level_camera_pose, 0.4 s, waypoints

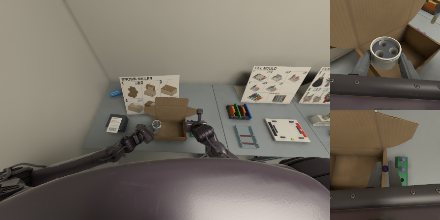R 155 611 296, -5 76 64, 100 0 7, 12. L -59 653 284, 63 42 66, 72 0 -69, 52. Base. Camera 792, 0 85 53, 100 0 0
R539653324495576564600500507012 L485663321563542566572500431052 B500500500

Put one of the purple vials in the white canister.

R537651325497577564600500505010 L512670327584542535539500408042
